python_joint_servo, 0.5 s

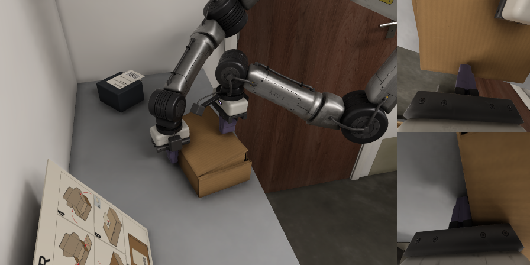R joints 55 1 -83 41 62 -68 128, 580 -24 24, -1 0 -100, -100 -9 1, 0. L joints 15 -5 -31 97 2 -111 37, 434 21 119, 4 1 -100, 9 -100 0, 0. Torso joints 591. Base. Camera 743 689 686, -25 -74 -62, -94 33 -1
right.servo_j([0.951, 0.015, -1.451, 0.714, 1.075, -1.185, 2.241])
right.gripper.move(0.000)
left.servo_j([0.257, -0.089, -0.538, 1.695, 0.033, -1.933, 0.645])
left.gripper.move(0.000)
torso.move(0.591)
base.move(0.000, 0.000, 0.000)

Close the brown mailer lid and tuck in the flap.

right.servo_j([0.944, 0.018, -1.456, 0.716, 1.065, -1.169, 2.248])
left.servo_j([0.256, -0.074, -0.512, 1.583, 0.056, -1.840, 0.619])
